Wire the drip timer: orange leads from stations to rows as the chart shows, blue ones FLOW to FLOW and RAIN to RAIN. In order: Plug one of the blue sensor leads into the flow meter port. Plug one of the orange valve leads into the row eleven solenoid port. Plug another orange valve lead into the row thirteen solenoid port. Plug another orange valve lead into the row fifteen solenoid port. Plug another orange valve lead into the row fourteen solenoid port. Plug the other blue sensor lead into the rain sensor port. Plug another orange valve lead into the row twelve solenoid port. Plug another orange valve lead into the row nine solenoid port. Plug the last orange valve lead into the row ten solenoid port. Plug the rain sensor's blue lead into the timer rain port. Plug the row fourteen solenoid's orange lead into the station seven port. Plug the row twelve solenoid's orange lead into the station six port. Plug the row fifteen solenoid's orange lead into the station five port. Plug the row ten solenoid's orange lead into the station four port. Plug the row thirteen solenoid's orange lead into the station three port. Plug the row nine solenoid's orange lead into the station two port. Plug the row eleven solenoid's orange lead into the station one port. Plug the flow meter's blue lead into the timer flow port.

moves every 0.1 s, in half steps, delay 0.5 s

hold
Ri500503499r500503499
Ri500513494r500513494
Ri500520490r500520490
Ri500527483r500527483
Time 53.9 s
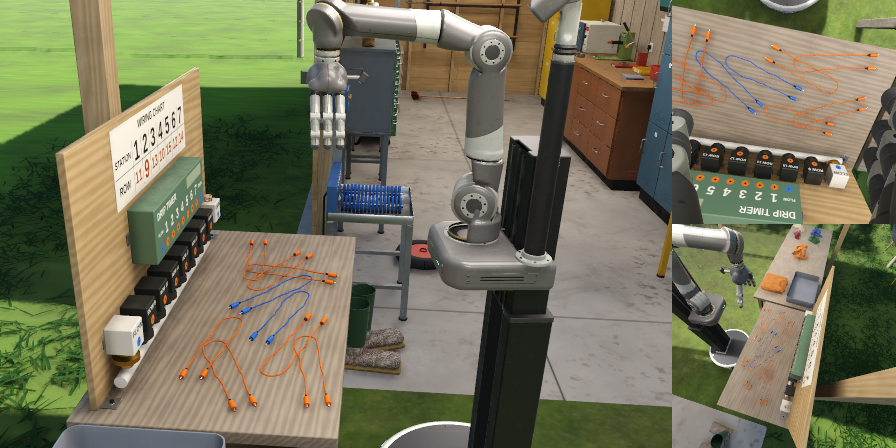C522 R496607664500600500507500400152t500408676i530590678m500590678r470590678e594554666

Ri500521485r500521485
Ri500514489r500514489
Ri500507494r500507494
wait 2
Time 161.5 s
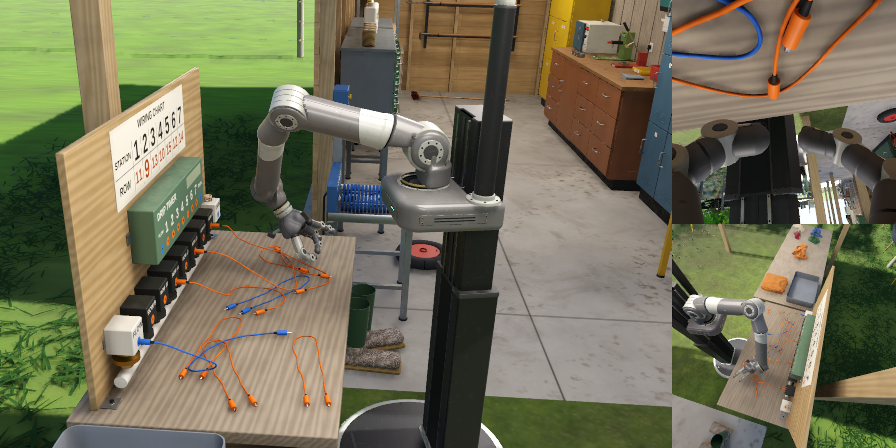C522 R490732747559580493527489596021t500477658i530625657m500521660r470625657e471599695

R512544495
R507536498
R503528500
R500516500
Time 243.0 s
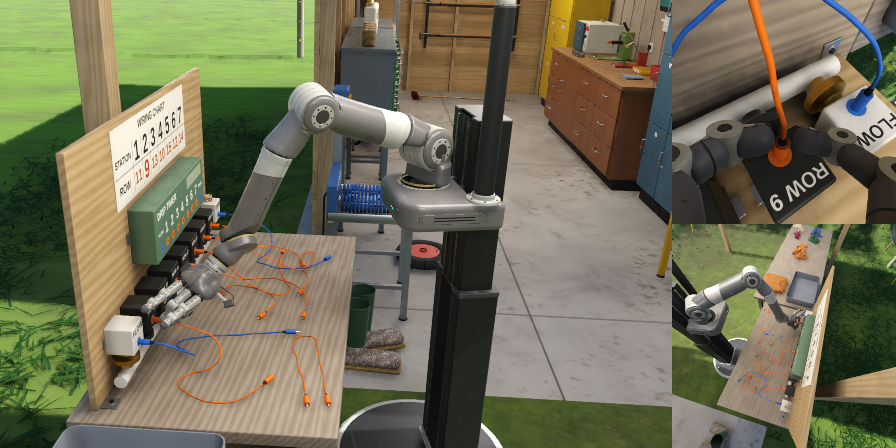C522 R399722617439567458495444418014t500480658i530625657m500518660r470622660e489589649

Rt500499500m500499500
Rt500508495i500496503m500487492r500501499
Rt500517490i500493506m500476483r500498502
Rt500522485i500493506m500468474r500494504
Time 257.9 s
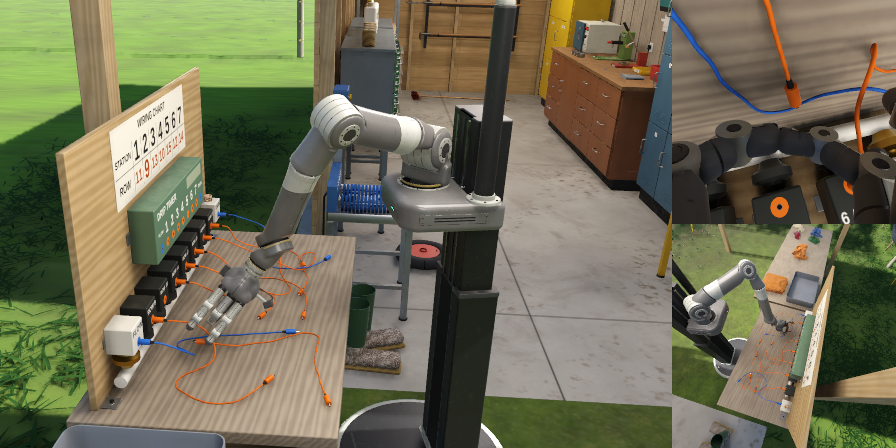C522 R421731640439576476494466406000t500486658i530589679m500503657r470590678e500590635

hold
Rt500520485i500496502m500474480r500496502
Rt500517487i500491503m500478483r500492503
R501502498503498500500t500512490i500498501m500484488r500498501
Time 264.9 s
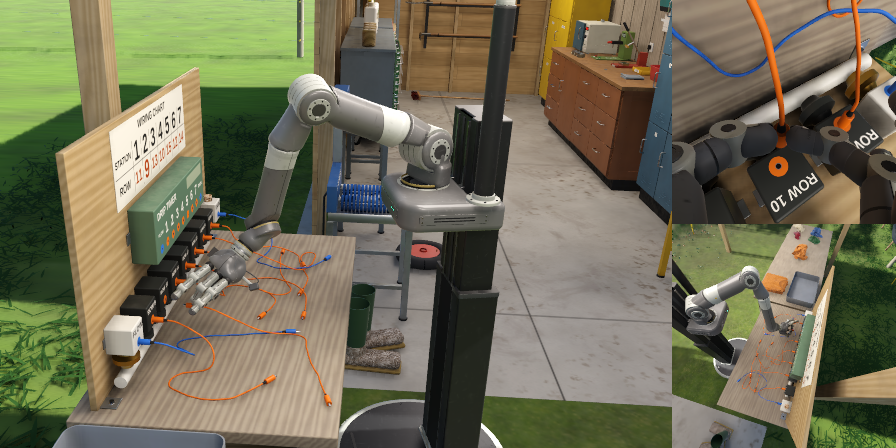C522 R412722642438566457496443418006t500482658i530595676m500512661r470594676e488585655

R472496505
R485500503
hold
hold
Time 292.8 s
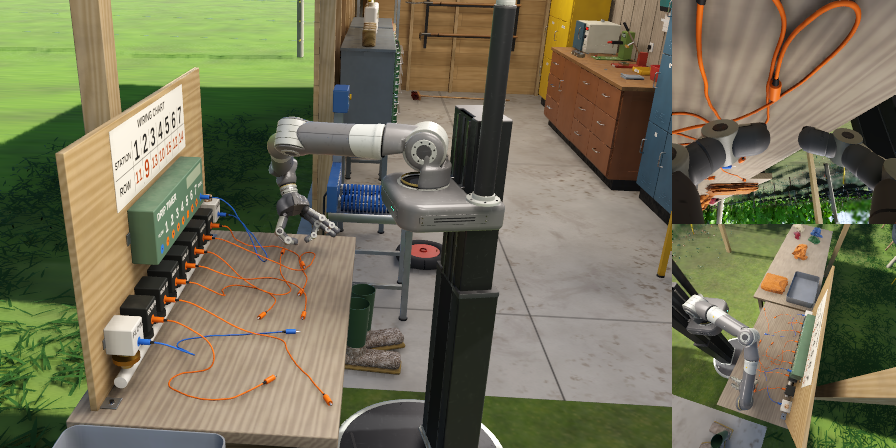C522 R476733773527581447594490532022t500477658i530625657m500522660r470625657e472627726

R501536496
R501528498
R500514497
R498504499
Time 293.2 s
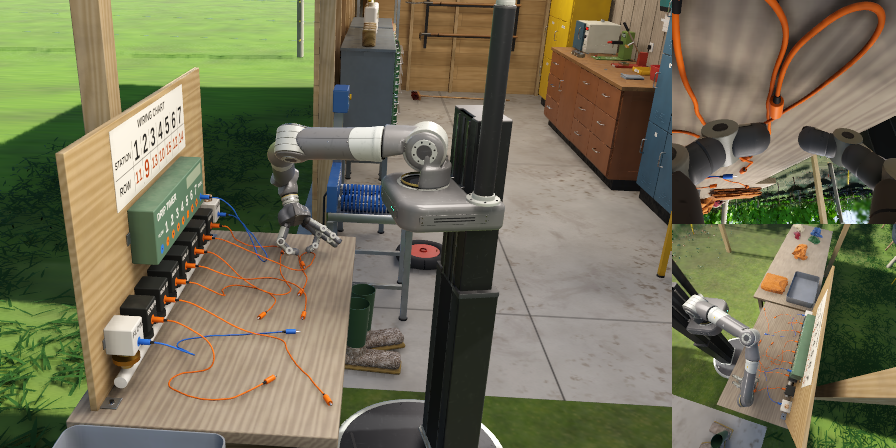C522 R478744768526580447595489530022t500477658i530625657m500522660r470625657e472633724

Rt500499500
hold
Rt500502501m500496500
Rt500504501m500495500
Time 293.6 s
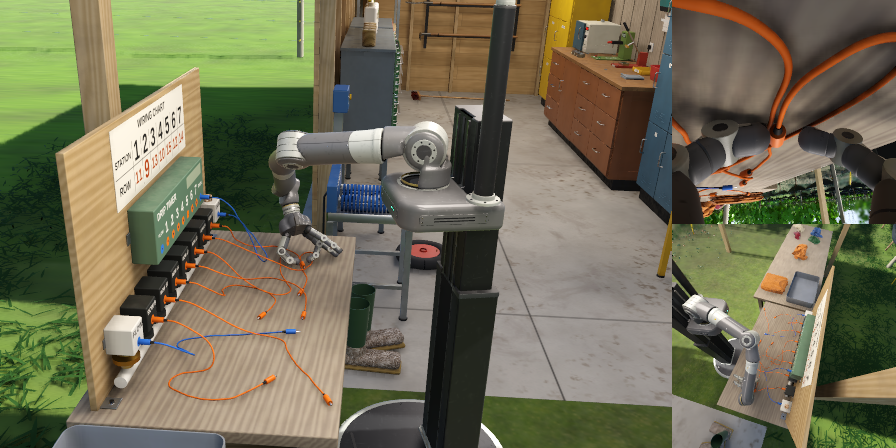C522 R478749768526580446595489529021t500477658i530625657m500522660r470625657e473637725

Rm500495500
Rt500504500m500495500
Rt500503500m500495500
Rt500503500m500495500
Rt500503500m500495500
Rt500502499i500499501m500494497r500499501
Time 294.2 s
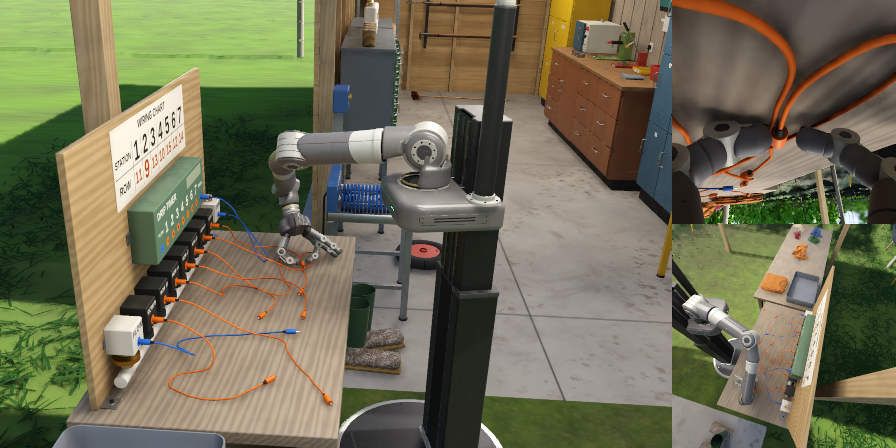C522 R478749768525580446595490529017t500479658i530625657m500519660r470625657e473637725

Rt500503499i500497503r500497503
Rt500503498i500495504m500494497r500496504
R503500500t500504498i500495504m500494497r500495504
R503488500i500495504m500493497r500495504
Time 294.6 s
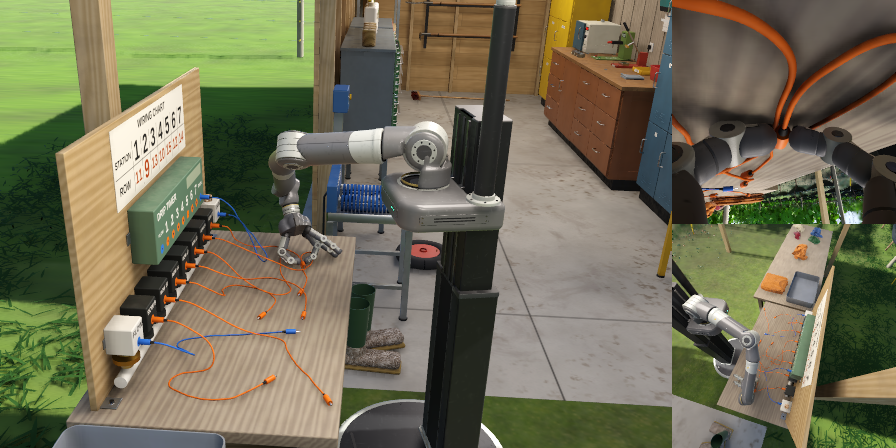C522 R478750768525580446595490529008t500482658i530625657m500514660r470625657e473637725

R501472498
R500454500t500505497i500496503m500492495r500497503
R500444500t500506497i500495503m500491495r500495503
R500450500t500507497i500493505m500490495r500495503
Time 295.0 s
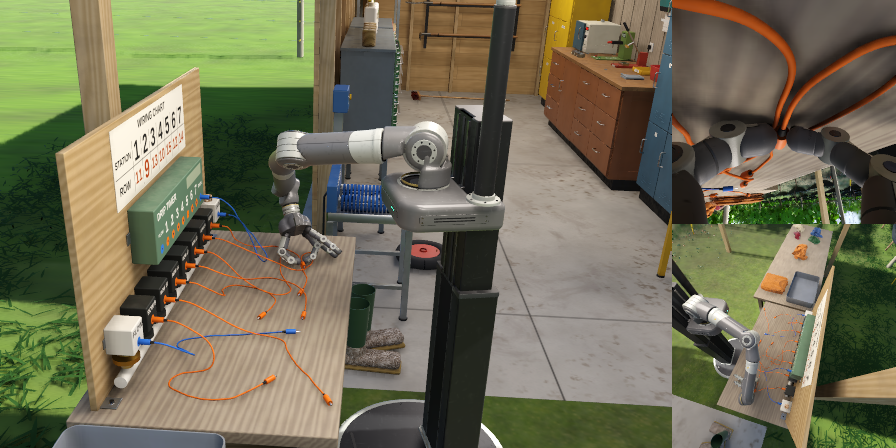C522 R478749768525580446595490529007t500482658i530622659m500512660r470623659e473637725

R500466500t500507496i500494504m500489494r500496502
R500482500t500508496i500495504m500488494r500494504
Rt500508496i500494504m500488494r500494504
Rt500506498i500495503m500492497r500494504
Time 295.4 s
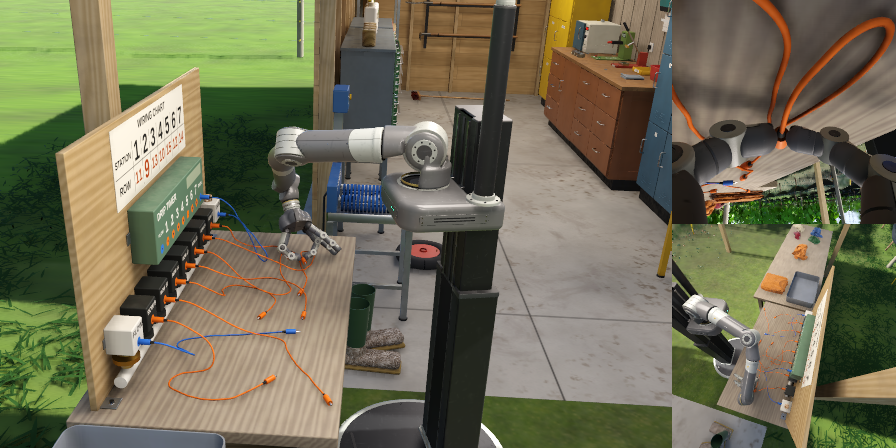C522 R478744768525581446595489529006t500482658i530617663m500512660r470618663e472633723

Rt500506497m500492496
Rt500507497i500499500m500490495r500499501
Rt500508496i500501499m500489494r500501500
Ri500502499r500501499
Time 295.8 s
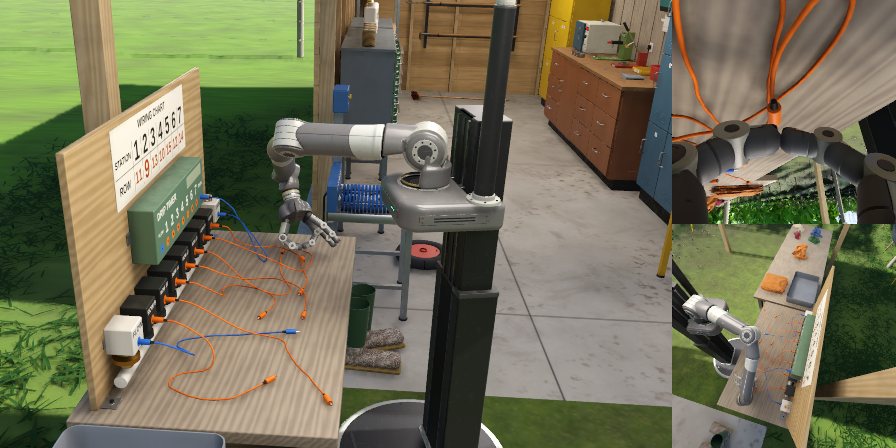C522 R478736768525581446595489529000t500486656i530610668m500505657r470612667e471627722

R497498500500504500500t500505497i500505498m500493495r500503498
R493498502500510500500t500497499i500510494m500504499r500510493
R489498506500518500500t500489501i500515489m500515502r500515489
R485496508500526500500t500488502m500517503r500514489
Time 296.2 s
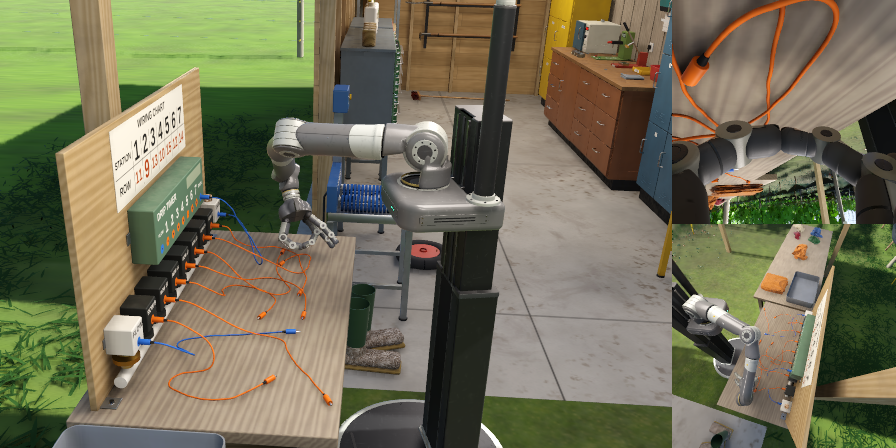C522 R478736768526580446595489529000t500487657i530605671m500505658r470606670e471627722

R479494509500530500500i500509493
R478494507500534500500t500495501m500506501
R477494509499536502500t500498500
R479496509499536502500i500501499
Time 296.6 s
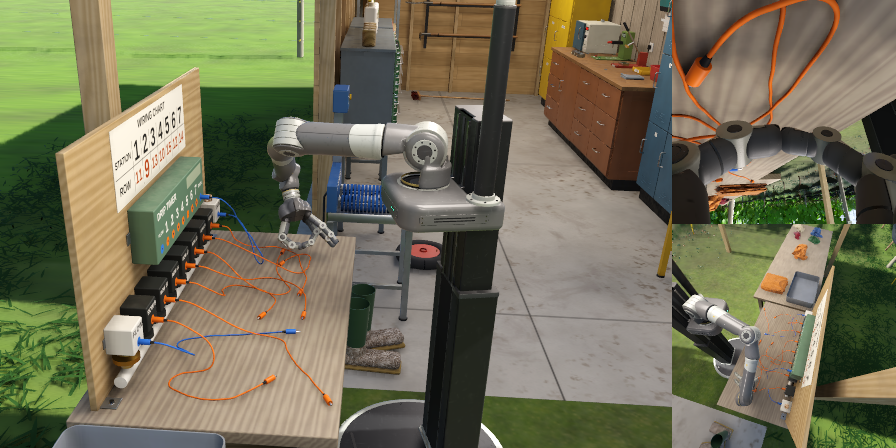C522 R477736768523580445596489524000t500486656i530613666m500507657r470613666e472626724

R478494510500536500500m500499500
R477494509500536500500t500501500
R478494507502532501500
R481496507502530501500
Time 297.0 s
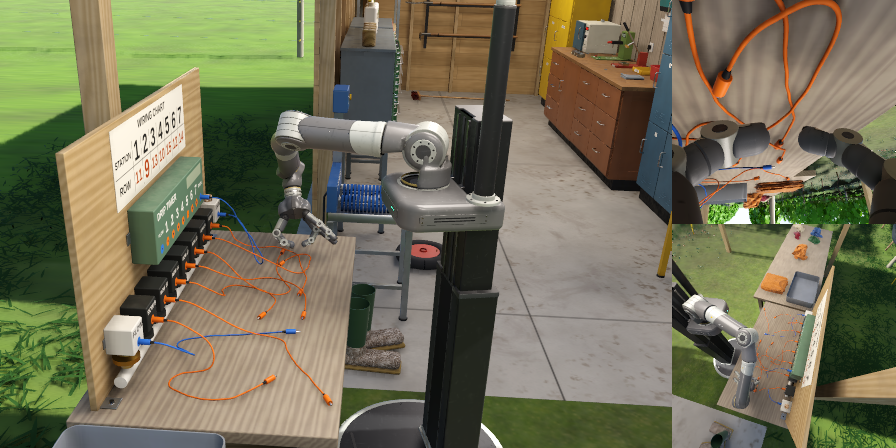C522 R472735770509580441599489501023t500476658i530624658m500522660r470624657e474622731

R486496504500524500500
R492496503500516500500
R495498503500508500500
hold
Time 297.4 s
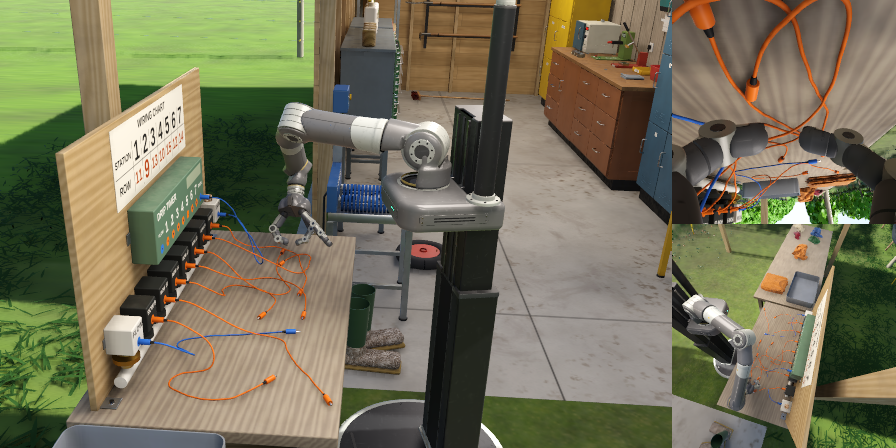C522 R467733772493580441596489474023t500476658i530623658m500522660r470624657e475617734

hold
R498512493
R495526488e494524489
R490540481
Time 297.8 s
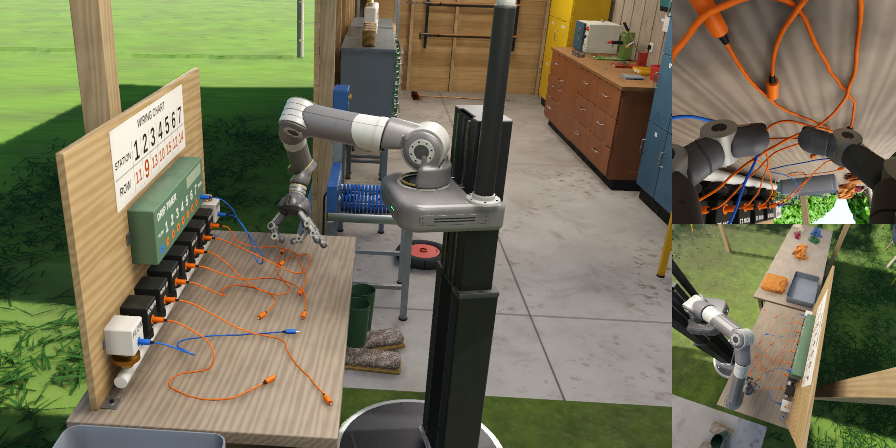C522 R464733773484581443591489460022t500476658i530623658m500522660r470624657e476615735

R490550478502500501500
R492550482500500503500
R496544489
R498536496
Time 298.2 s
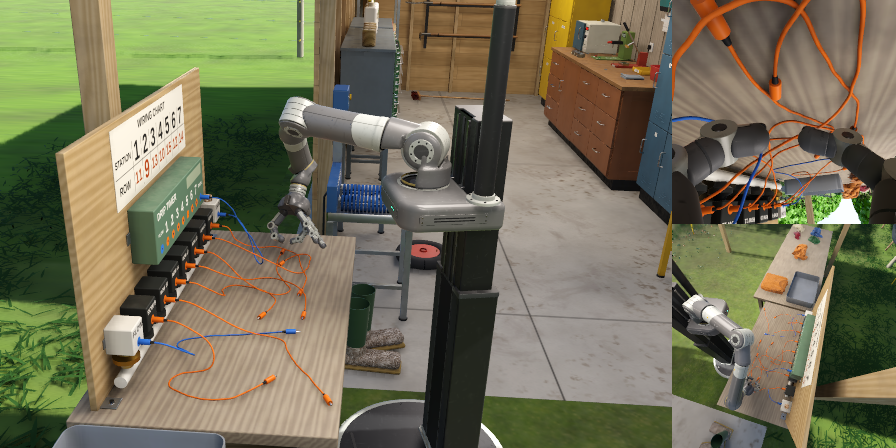C522 R463735772484580443590489459022t500476658i530623658m500522660r470624657e475617734

R500528497
R500514500
hold
hold
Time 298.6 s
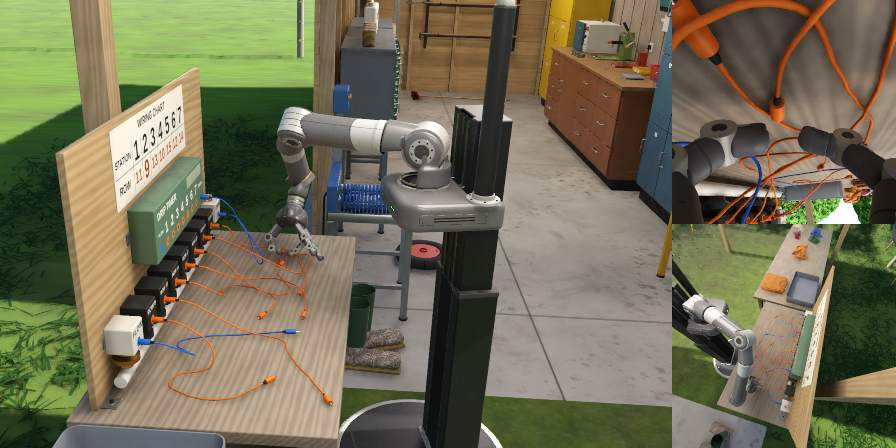C522 R462744768483580443591490459022t500476658i530623658m500522660r470624657e475623733

Rt500500501m500498500
Rt500503501m500495500
Rm500495500
R503504500t500504501m500495500
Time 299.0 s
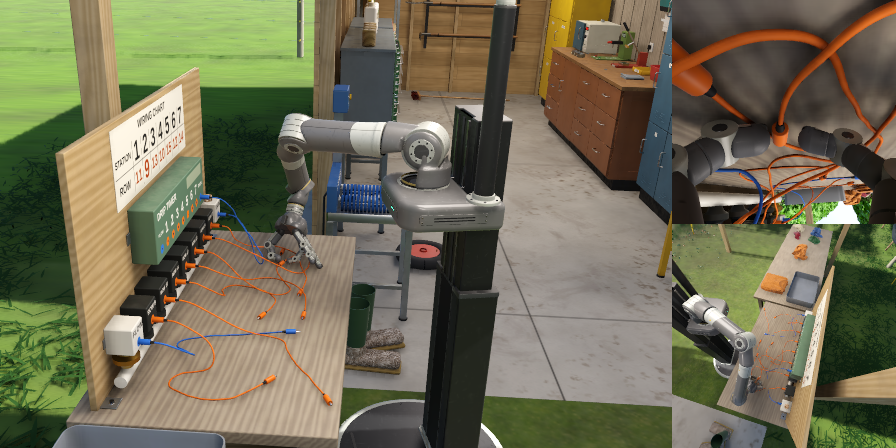C522 R461749767483580443591491459022t500477657i530623658m500522660r470624657e475627734

Rm500495500
Rt500499500m500495500
Rt500498500m500495500
Rm500495500
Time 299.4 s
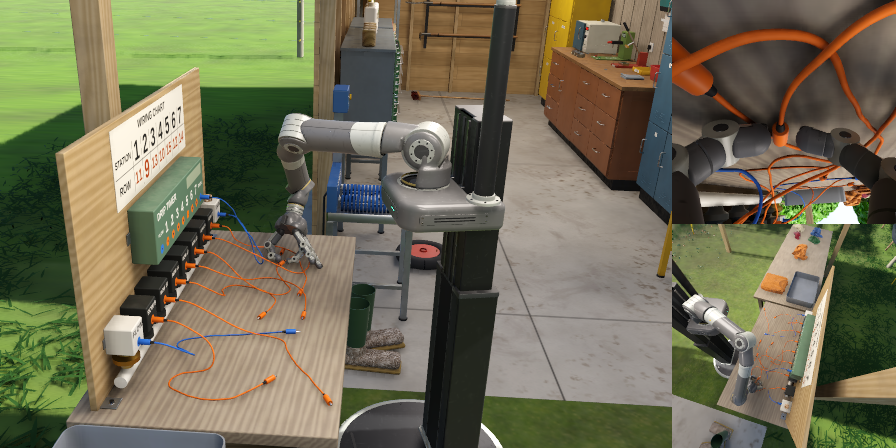C522 R461749768482580443591491459016t500478657i530623658m500518660r470624657e475627734

Rm500495500
Rm500495500
Rt500504499i500500499m500495497r500499501
Rt500505500i500499501m500495497r500497503
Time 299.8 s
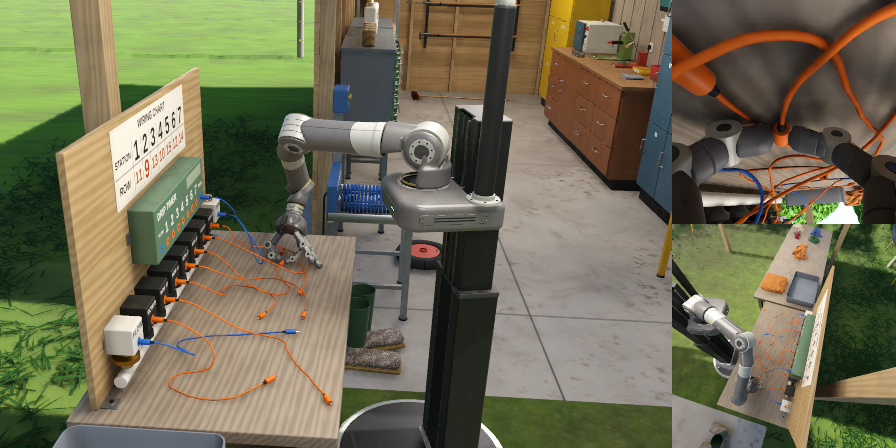C522 R461749768482580443591491459010t500479657i530623658m500513660r470624657e475627734

Rt500506499i500499501r500495504
R508494499i500499501m500494496r500494505
R520480499t500506498i500498502m500492495r500495504
R527460497t500506498m500491495r500496503
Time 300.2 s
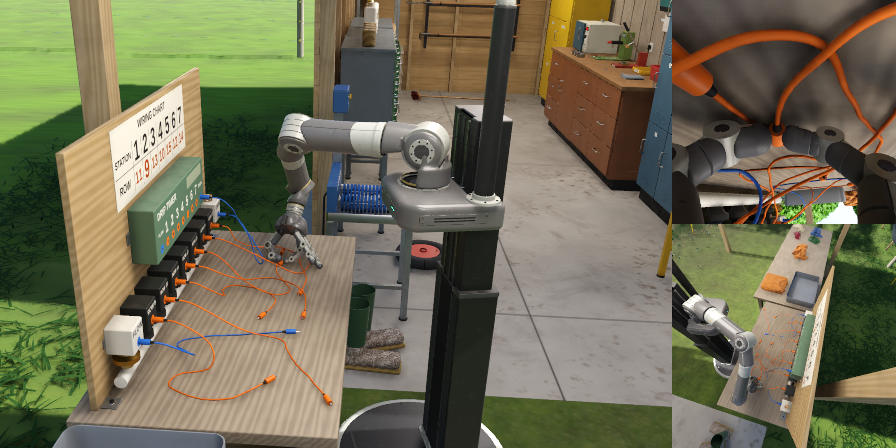C522 R461749768483580443591491459007t500478657i530623658m500508661r470624657e475627734

R529446494503502500500t500507497i500497502m500490494r500496503
R515444489510508501500i500496503r500494504
R496448483517514504500t500508496i500496503m500489493r500494505
R481454476522520506500i500493505m500488493r500495504e482446413
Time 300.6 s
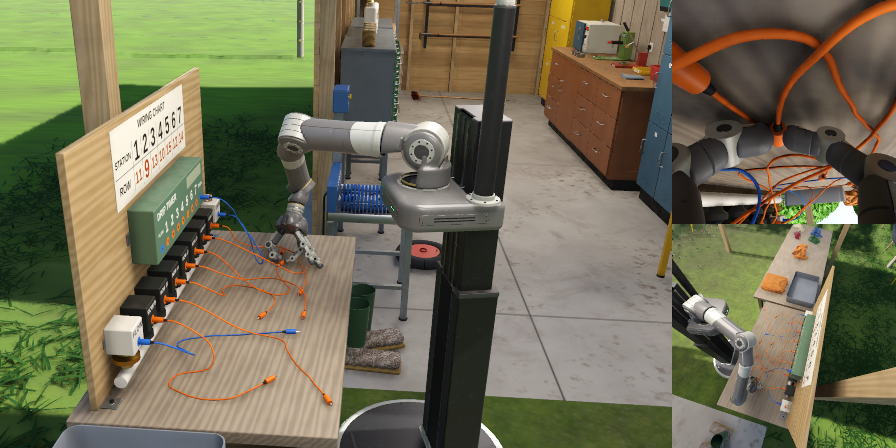C522 R462748768483580443591490459006t500480658i530622660m500509661r470619662e475627734

R473458474524524505500i500493505m500487493r500495503e486448403
R468460472524526505500t500509495i500493504m500486492r500498501e493446401
R468460472524528505500i500495503m500486491r500498501e500448399
R468460472523528507500t500510495i500494503m500485491r500497502e505454396
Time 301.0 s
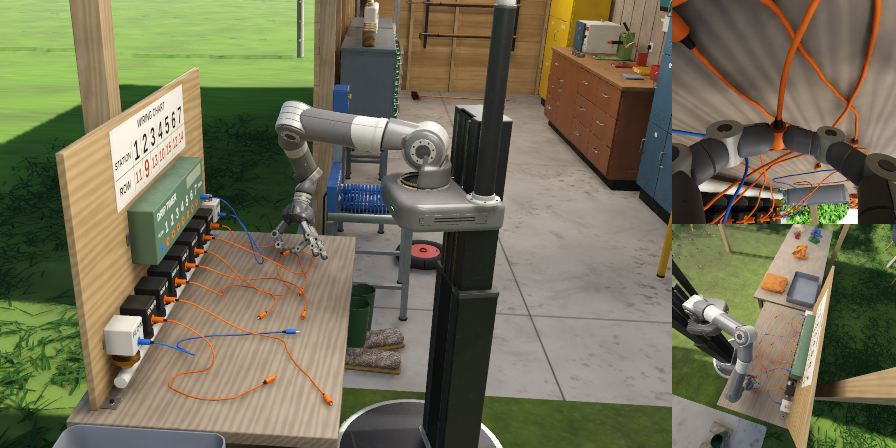C522 R466737766479583449589494454006t500480658i530618663m500509661r470613666e473617729

R467458471522528506500i500496503m500484490r500496502
R467458471520528507500t500511494i500496503r500496502
R465458470520530507500i500497502m500483489r500497502
R465458470519530509500t500512493m500482488r500499501
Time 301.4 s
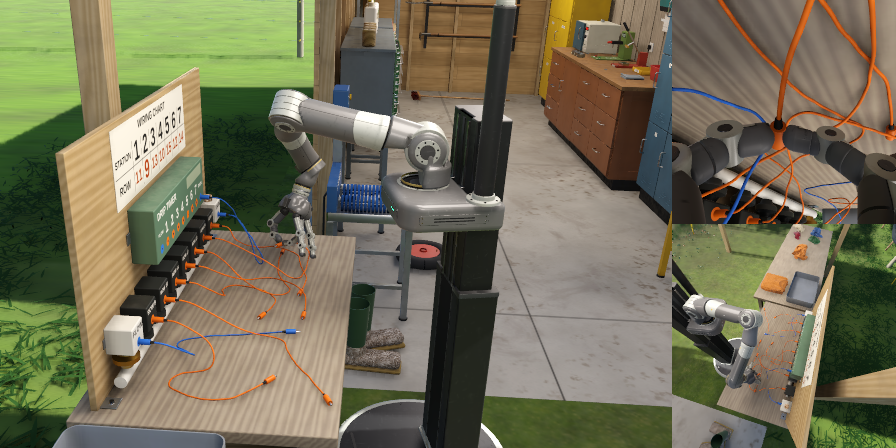C522 R459727760466590473577510436006t500480658i530609669m500509661r470608669e471602704

R464456469521530510500i500499500
R462456470519530511500t500513493i500502499m500481487r500501499
R462456470518530513500i500503498m500480487r500502498
R461456469519528514500t500514492m500480486e555496397
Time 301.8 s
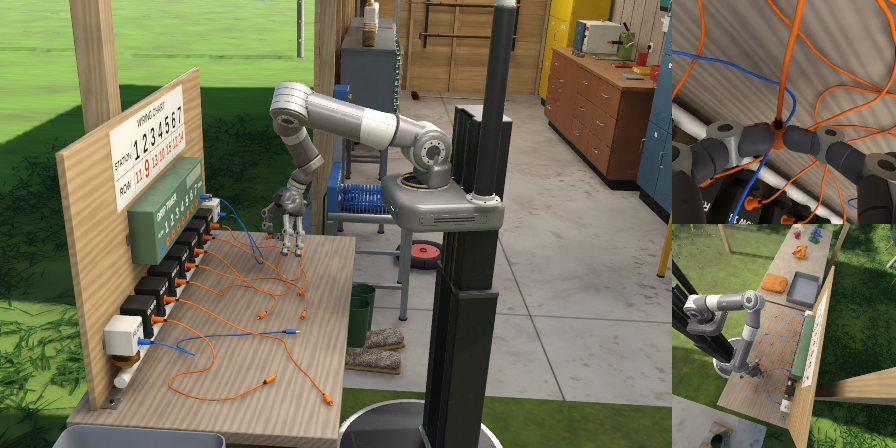C522 R452718755458591496560524424006t500480659i530604672m500509661r470604672e475593681

R459456467519528514500m500479486r500502499e559504395
R458454466521528516500m500478485
R457452468521526518500
R457452468523522520500t500515491m500477484r500499501
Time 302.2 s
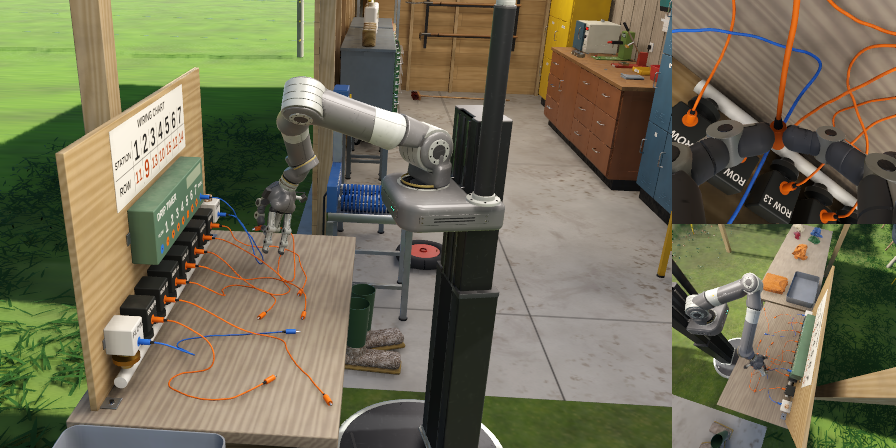C522 R443708748452586519539540417006t500480659i530605671m500509661r470604672e484587659

R456452465524520521500t500516490i500499501m500476483
R452458469523516520500
R446468477519512514500i500498501m500475482r500498501
R447480488513506509500t500517489i500498501
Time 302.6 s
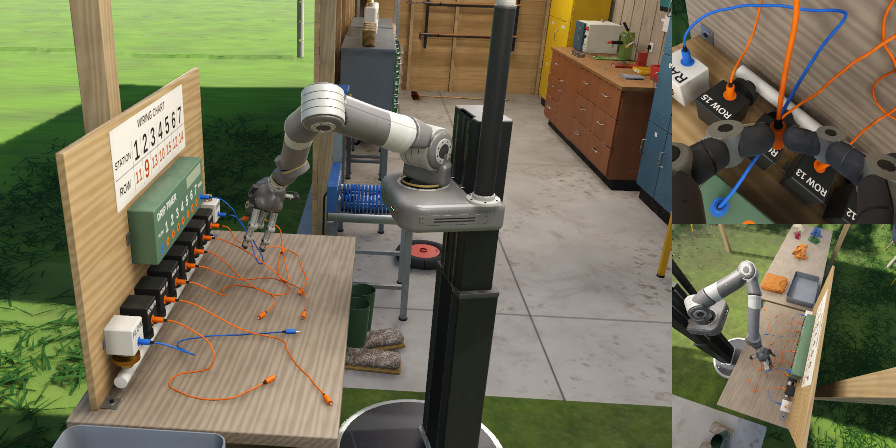C522 R435699743449577539519554418006t500480659i530606671m500509661r470606670e494587643

R456492496505502504500i500498501m500474481r500498501
R475498502t500518489i500497501r500497501
R490500502t500515490i500493503m500477484r500495503
Rt500512493i500492504m500482489r500493503
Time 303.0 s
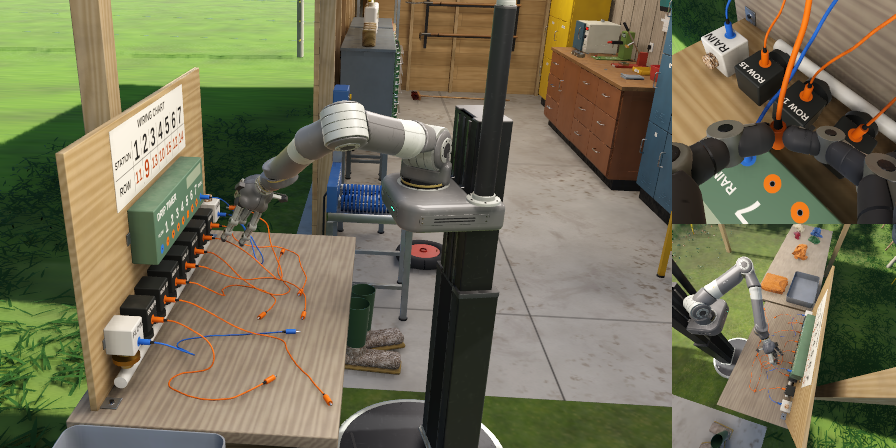C522 R424688736446560559498569427006t500480659i530605671m500509661r470605671e508595625

R500498500502500501500r500493503
hold
R500500500
hold
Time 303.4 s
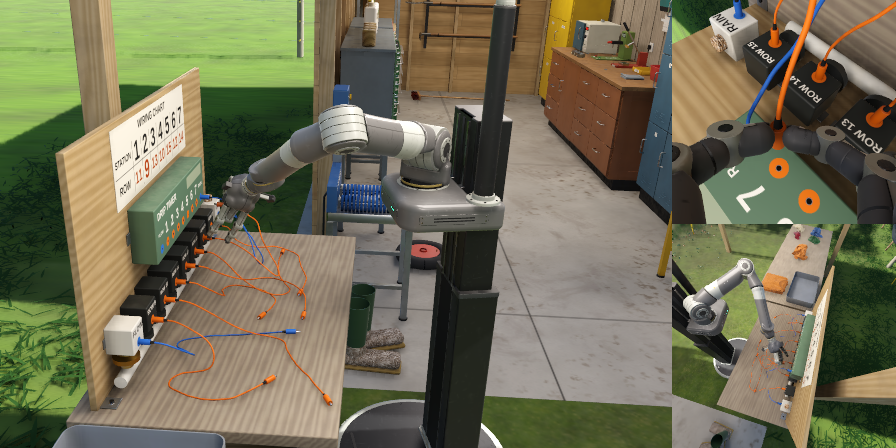C522 R417687736445558561496570429006t500480659i530601673m500509661r470602673e506596626

hold
hold
hold
hold
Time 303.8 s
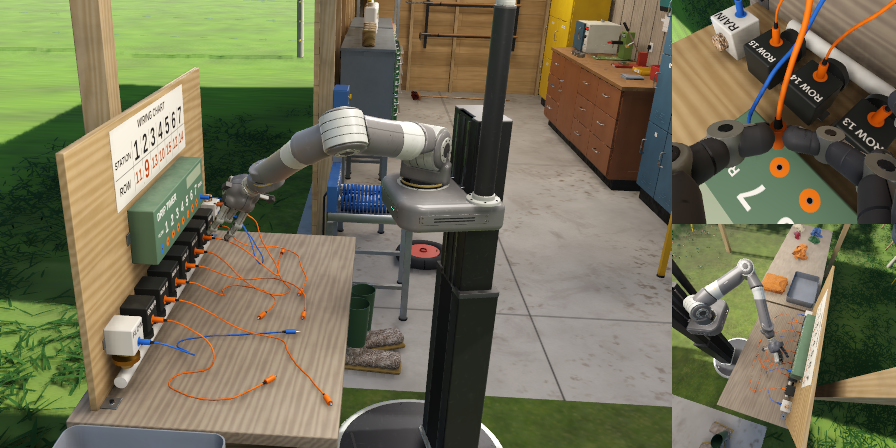C522 R417687736445557561495571429006t500480659i530595676m500509661r470595676e507597625

hold
hold
hold
R494500498498504496500
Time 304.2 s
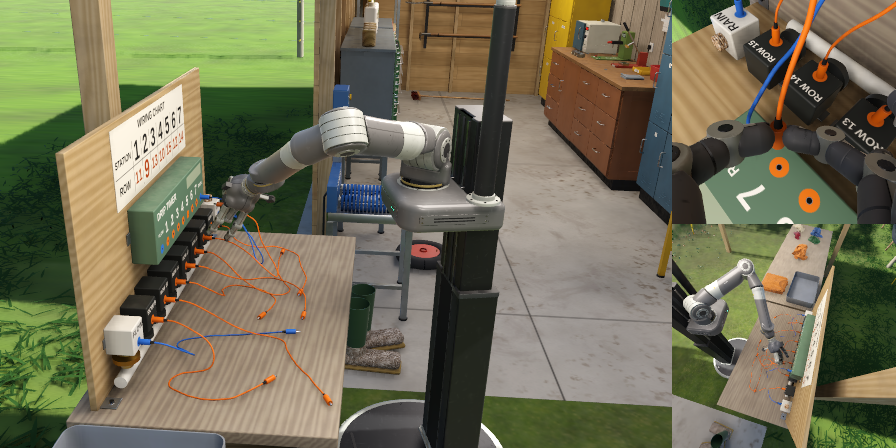C522 R417687736445557561495571429006t500480659i530595676m500509661r470595676e507597625

R488498495499508492500
R480494493499512486500t500513492m500481487
R472490489499514483500t500512493m500483489
R468488491499514486500t500514492m500479486
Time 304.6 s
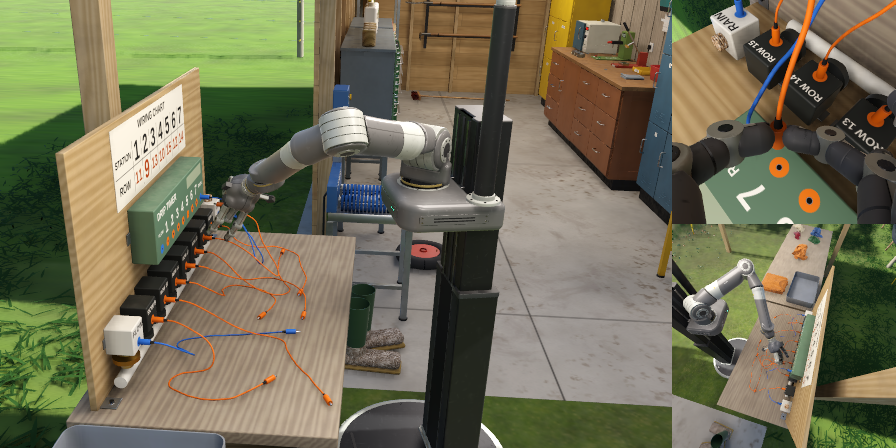C522 R417687736445557561495571429006t500480659i530595676m500509661r470595676e507597625

R467490492499510489500t500516490m500476483
R470494495499506492500t500518488m500473480
R474498499t500516490i500499500m500476483
R485500503t500513492i500498501m500480487r500498501
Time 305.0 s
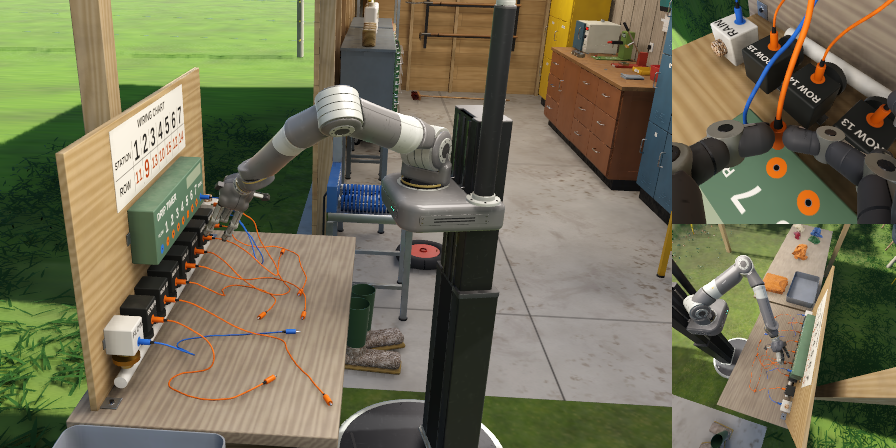C522 R413686734456562565496571429006t500480659i530595676m500509661r470594676e502582638

R494500500499500502500t500512493m500483489
Ri500500501r500499500
Ri500501500r500501500
hold
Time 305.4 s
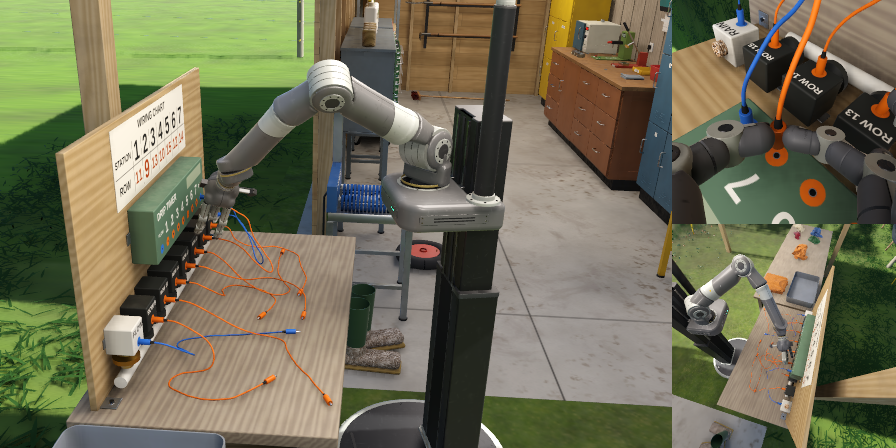C522 R407685733463565567497571430006t500480659i530594676m500509661r470594676e497575649

hold
R497498500
R493498502
R490500502
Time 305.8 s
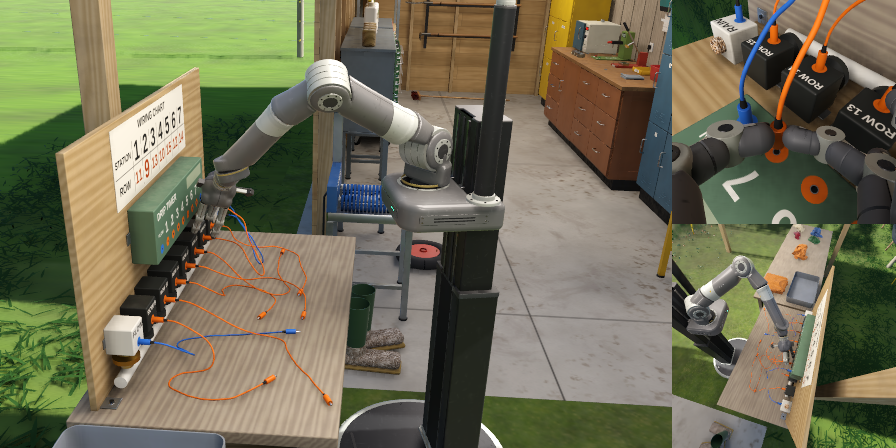C522 R406685733463565567496571429006t500480659i530594677m500509661r470593677e497575649

R487500502
R492500501
R496500499
R496500499
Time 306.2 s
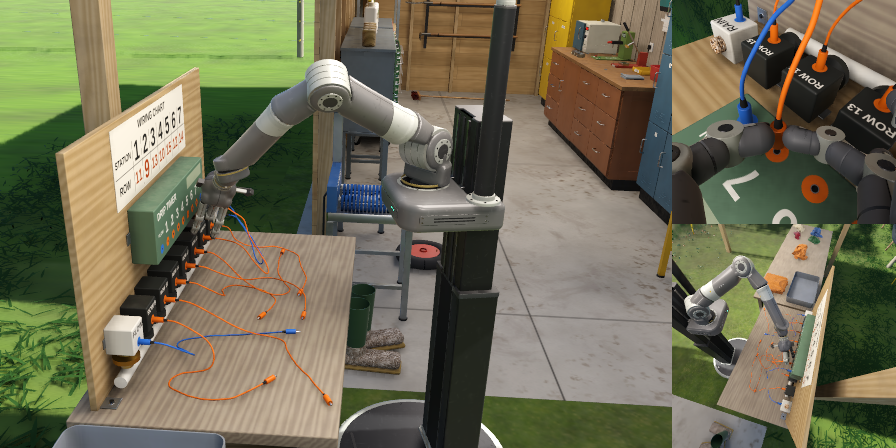C522 R406684733463565567496571429006t500480659i530594677m500509661r470594677e497575649

R494500500t500513492i500501499m500481487
R494500500t500515490m500478484
R493500499t500517489m500475482
R492500501t500519487m500472478
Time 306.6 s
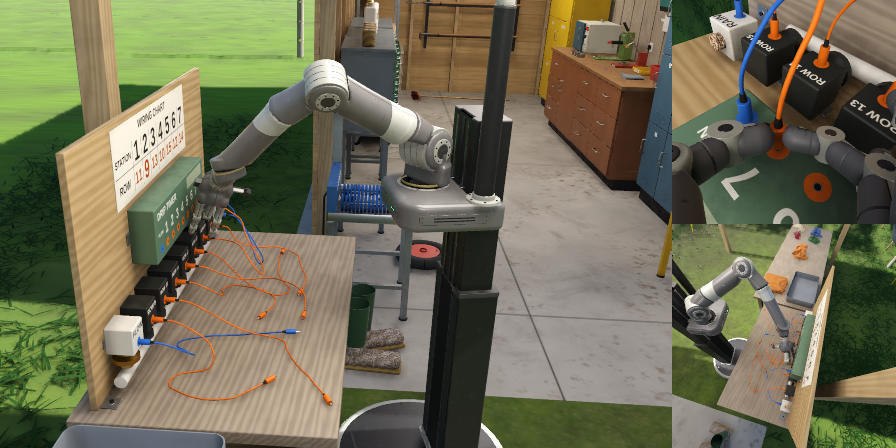C522 R404684733463565567496571429006t500480659i530594677m500509661r470594677e496576650

R492500501t500521485m500469475
Rt500523484m500467472
R493498499
hold
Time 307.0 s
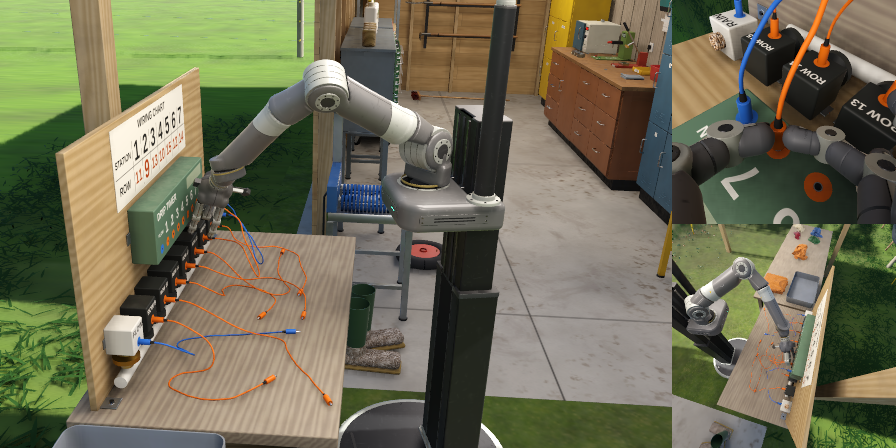C522 R404684733463565567496571429006t500480659i530595676m500509661r470594677e495576651

R493500499
hold
hold
R496500499t500517489m500475482
